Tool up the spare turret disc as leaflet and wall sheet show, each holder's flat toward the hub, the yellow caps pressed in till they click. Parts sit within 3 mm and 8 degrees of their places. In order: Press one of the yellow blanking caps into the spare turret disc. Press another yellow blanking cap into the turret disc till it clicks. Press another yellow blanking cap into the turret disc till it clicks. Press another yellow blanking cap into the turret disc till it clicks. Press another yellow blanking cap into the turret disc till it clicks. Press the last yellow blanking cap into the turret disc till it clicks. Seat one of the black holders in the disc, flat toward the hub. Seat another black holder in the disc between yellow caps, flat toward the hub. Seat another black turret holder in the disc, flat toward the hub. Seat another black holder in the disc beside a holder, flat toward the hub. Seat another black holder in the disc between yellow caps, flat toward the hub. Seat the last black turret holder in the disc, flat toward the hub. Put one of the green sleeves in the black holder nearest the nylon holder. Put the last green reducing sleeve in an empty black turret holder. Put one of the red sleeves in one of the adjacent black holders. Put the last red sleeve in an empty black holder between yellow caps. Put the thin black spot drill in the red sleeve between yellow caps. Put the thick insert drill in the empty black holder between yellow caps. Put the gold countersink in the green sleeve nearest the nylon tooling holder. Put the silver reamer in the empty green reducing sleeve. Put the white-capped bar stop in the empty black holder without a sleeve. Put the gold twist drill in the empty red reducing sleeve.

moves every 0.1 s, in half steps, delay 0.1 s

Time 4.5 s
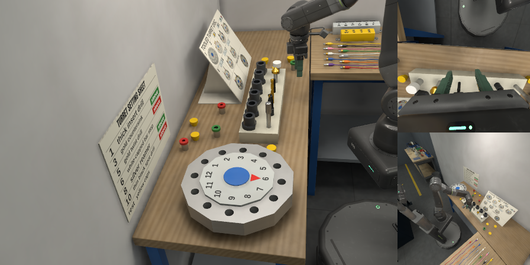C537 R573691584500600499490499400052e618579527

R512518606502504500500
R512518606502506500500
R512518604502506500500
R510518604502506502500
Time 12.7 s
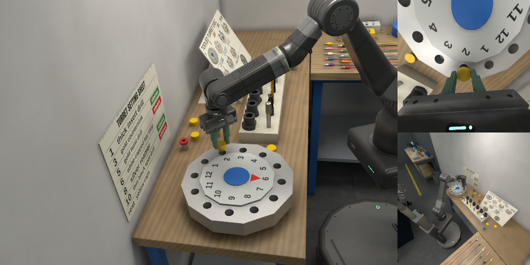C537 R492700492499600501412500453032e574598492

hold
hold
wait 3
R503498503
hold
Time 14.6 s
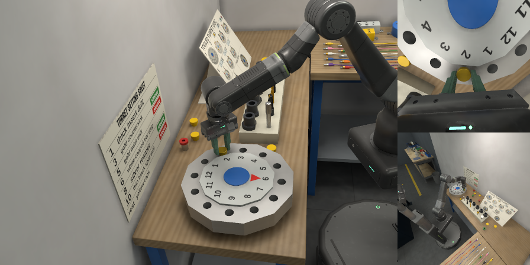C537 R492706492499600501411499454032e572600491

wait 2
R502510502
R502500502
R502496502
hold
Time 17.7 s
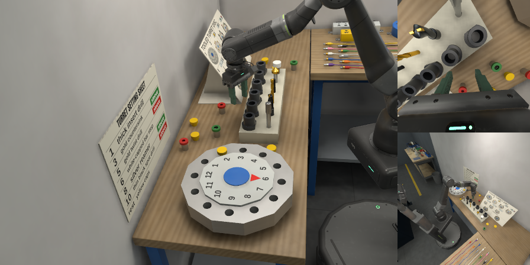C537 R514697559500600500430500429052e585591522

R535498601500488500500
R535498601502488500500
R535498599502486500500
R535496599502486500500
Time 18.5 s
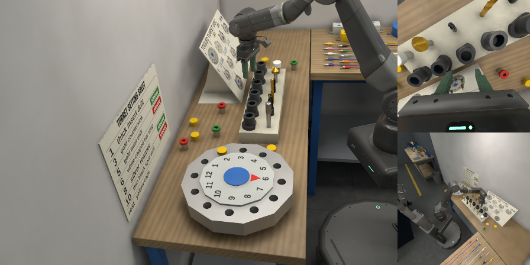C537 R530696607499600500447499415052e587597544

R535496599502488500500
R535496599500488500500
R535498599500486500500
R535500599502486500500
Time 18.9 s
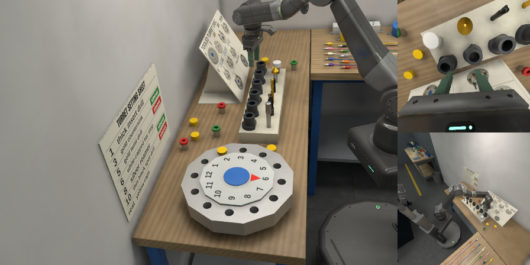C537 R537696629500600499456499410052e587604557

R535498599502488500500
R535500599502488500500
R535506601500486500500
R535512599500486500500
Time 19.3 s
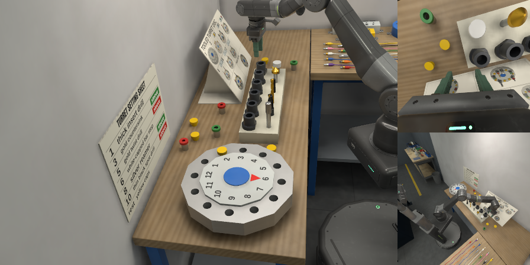C537 R544696649500600499464499407052e587615571

R535520597502488502500
R533528591502488502500
R529542580502488500500
R523554563500490500500
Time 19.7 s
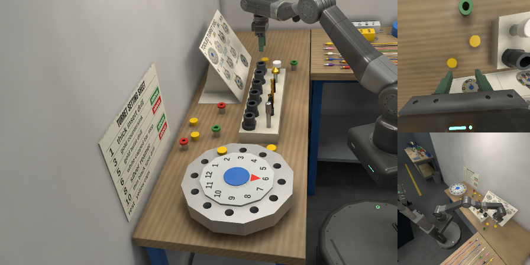C537 R551705671500600499474500403052e588632585

R515552538500494500500
R508542517
R503522503
hold
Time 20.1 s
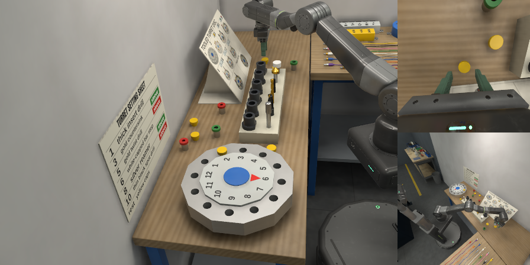C537 R552713675500600499476499403052e587641590

hold
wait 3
R501498496
R501498494
hold
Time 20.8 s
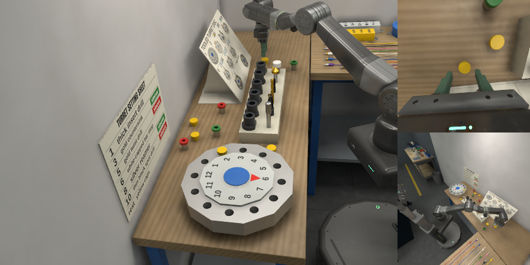C537 R552713675500600500476500403052e587641590

hold
hold
R505518497
R507536496502498502500
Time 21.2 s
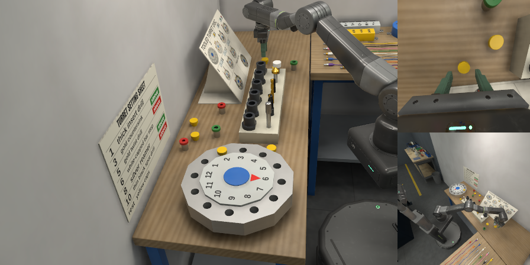C537 R553716674500600500476500403052e587641590

R505540497
R502530498500500500466
R502518498500500500500
R502508498
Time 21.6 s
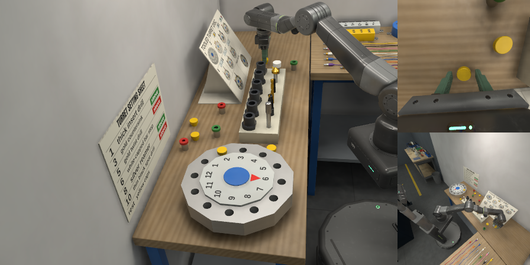C537 R553721674500600500477500403052e587642590

hold
hold
hold
hold
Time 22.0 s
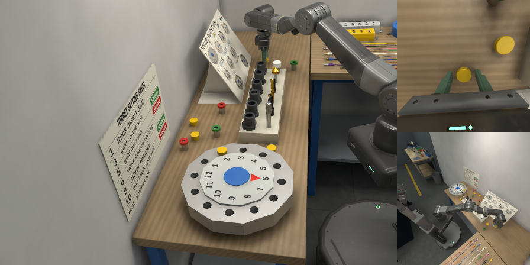C537 R553722674500600500477500403044e587642590

hold
hold
hold
R502490498
R501478496
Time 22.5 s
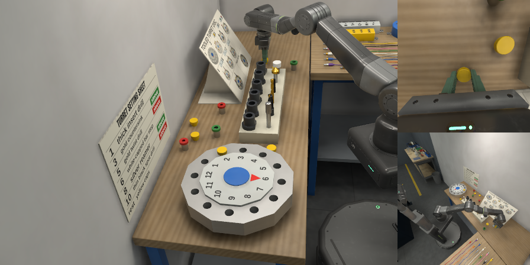C537 R553721674500600500477500403032e587641590

R500454490500498500500
R499434478500494500500
R495424452500490500500
R492426428500488500500
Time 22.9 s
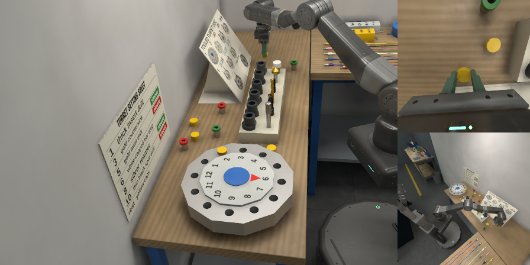C537 R552709669500600500481500402032e589631585

R488436412500488500500
R488448404500488500500
R487458398498488500500
R486464396498486498500
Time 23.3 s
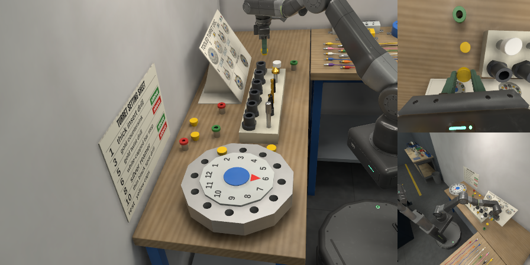C537 R549697648499600501490501400032e591611569

R486470396500486498500
R486472394500488500500
R486476393498488500500
R486478393498488500500
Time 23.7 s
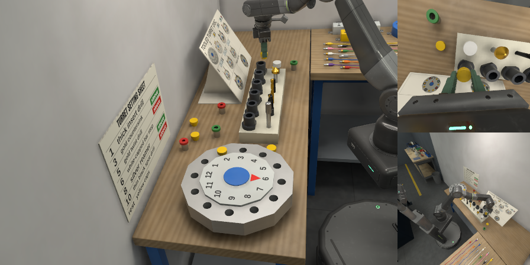C537 R546691625500600500500500400032e594598553

R486480393500488500500
R487480392500486500500
R487480392498486500500
R486480394498488500500
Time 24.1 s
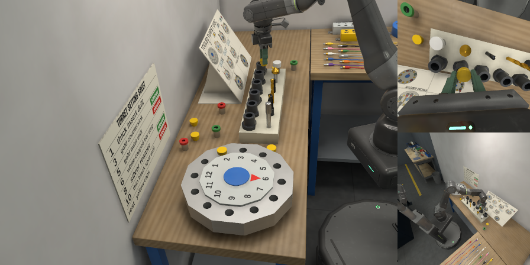C537 R542687602500600500510501401032e598589538

R486480393500488500500
R486480393500488500500
R486480393498488500500
R486480394498488500500
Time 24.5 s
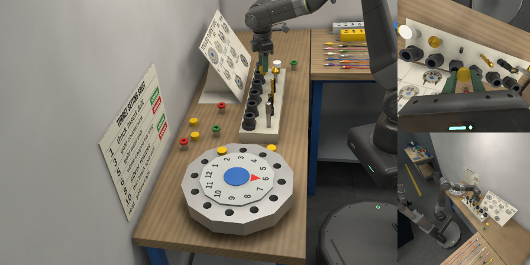C537 R539683578500600501519501402032e603583526

R486480394500486500500
R487480392500486500500
R487482392498488500500
R486482393498488500500
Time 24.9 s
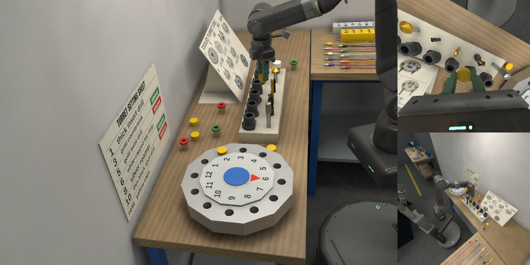C537 R536679555500600501529501404032e609579515

R486484393498488500500
R486488393498488500500
R486492393500486500500
R485496391500486500500
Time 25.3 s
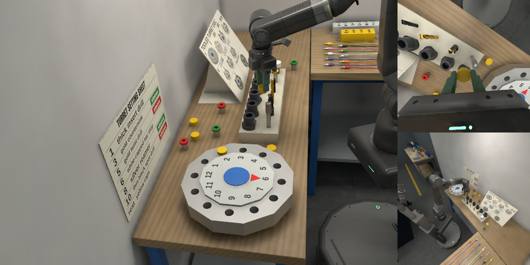C537 R532677531500600501538501408032e613578508

R485500391498488500500
R486504393498488500500
R486514394498488500500
R484524397498488500500
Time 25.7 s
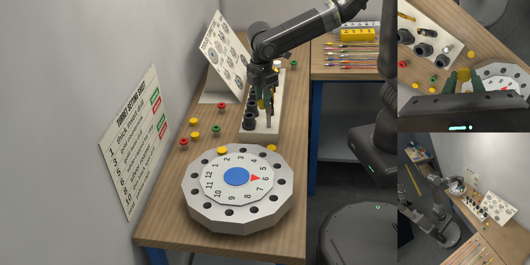C537 R529678507499600501547501412032e612578501

R486538403498488500500
R488552410500488500500
R490568430500488500500
R493576452498490500500
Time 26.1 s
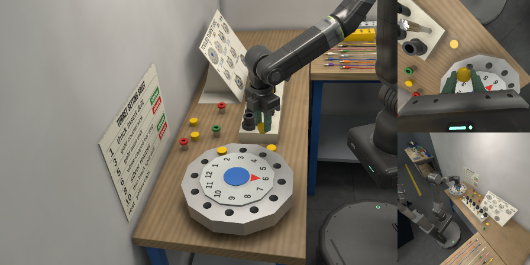C537 R526692486500600501556501417032e604581494

R497566476498494500500
R500548490
R502526498
R502508502
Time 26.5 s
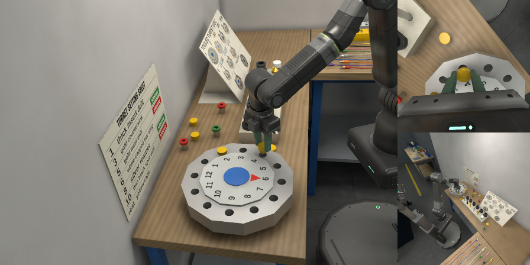C537 R525701484500600500557500418032e597584491

hold
hold
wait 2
R500498502
R501498504
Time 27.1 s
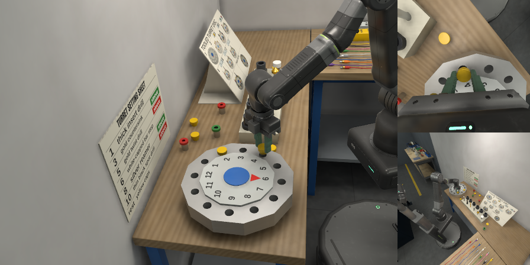C537 R525701484500600500557500418032e597584491

hold
hold
hold
R502506500
R500514502
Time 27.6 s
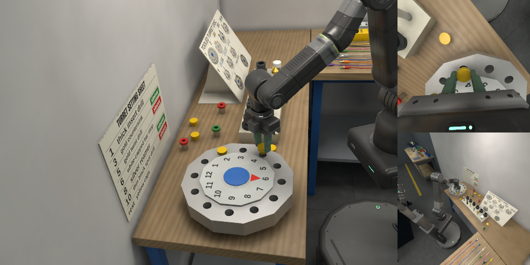C537 R525701484500600500557500418032e597585491

R500516502498498500500
R502516502
R502518500
R502520500
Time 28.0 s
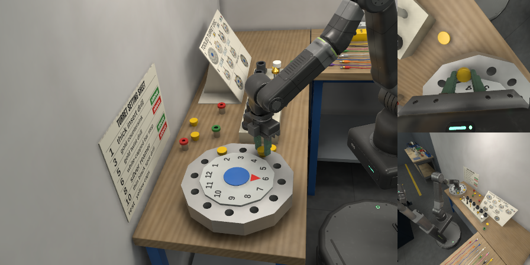C537 R525705484500600499558500418032e595586490

R502522502
R502518502
R502518502
hold
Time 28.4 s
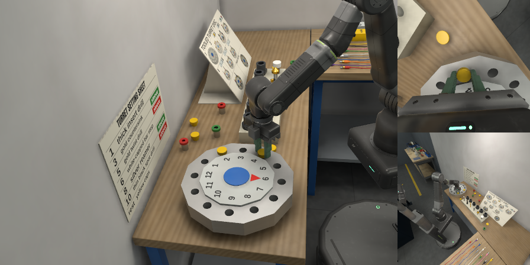C537 R525707484499600499558500418032e594586490

hold
R502508502
R502498502
R502496502
hold
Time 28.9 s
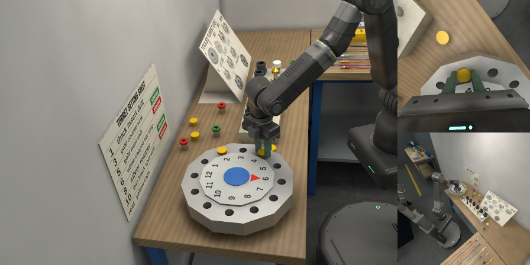C537 R525707484499600499558500418032e594586490

hold
R502498502500502500513
hold
hold
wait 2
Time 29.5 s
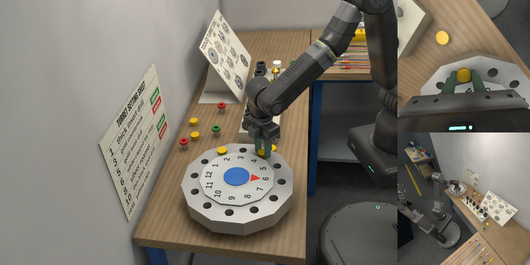C537 R525707485499600499557500418045e594586490

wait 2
R502496502
R502484502
R502470502
R505446513500502500500
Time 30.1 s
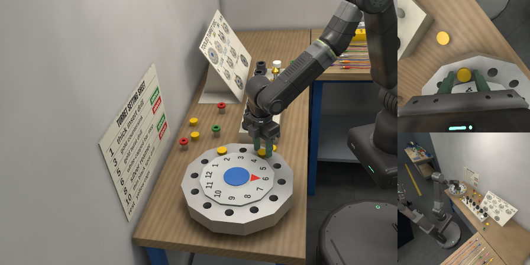C537 R525703485499600499557500418045e596585491

R509428529500506500507
R515428554500512500500
R518440580500514500500
R522454596500514500500
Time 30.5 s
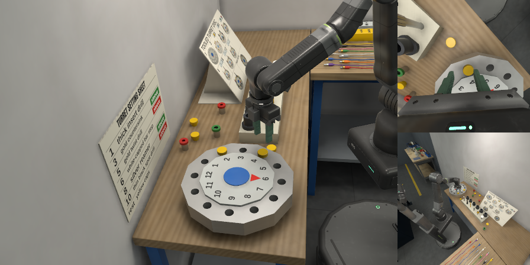C537 R528689496499600499551500414052e606580497

R525466601502514500500
R526476603502514500500
R524484605500514498500
R524490605500514498500
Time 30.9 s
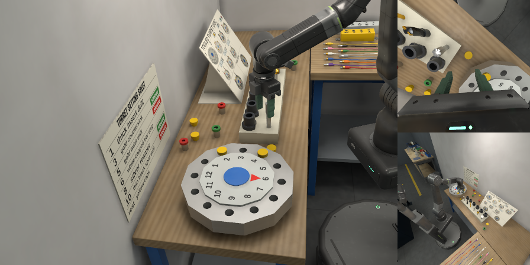C537 R532683516499600499542500409052e612578505

R524494605502514500500
R527496607502514500500
R527498607502514500500
R525498607502514500500
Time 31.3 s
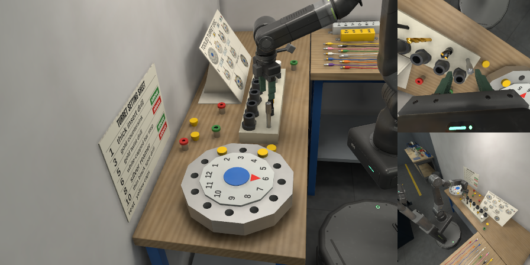C537 R537682539500600499532499405052e613578511

R524498605502514500500
R524498605502514500500
R525498607502514500500
R525500607502514500500
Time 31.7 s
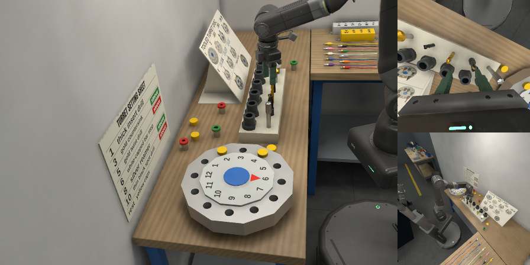C537 R543681563500600499522499402052e610579519

R524500605502514500500
R524500605502514500500
R524500605502514500500
R526504605502514500500
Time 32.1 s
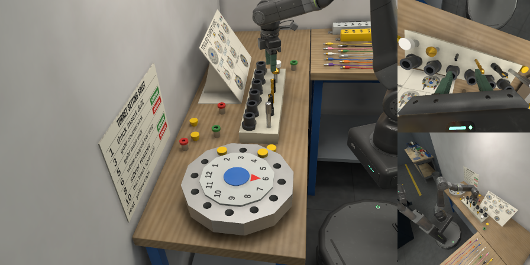C537 R548682587500600499511499401052e607583530

R526506603502514500500
R524508603502514500500
R524512603500516500500
R525518601500516500500
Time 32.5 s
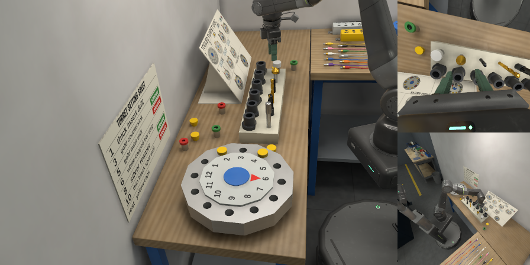C537 R553683610500600499500499400052e602589544

R525524601502514500500
R524532597502514500500
R522540594502514502500
R520552588502514502500
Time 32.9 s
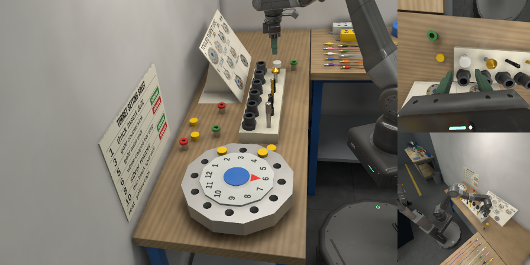C537 R558690633500600499489499401052e599598559

R518564580502514500500
R514574560502512500500
R511578540500510500500
R507566521500506500500
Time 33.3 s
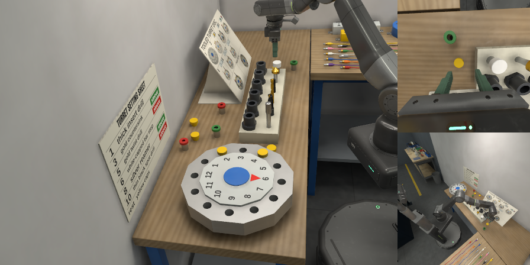C537 R562705649500600499479499402052e596610572

R504548507
R502524500502502502500
hold
hold
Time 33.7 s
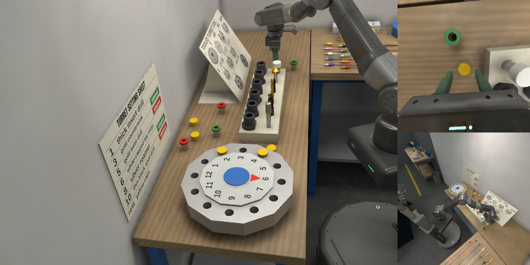C537 R562714651500600500477500403052e595613574

R500498498
hold
hold
R501498496
hold
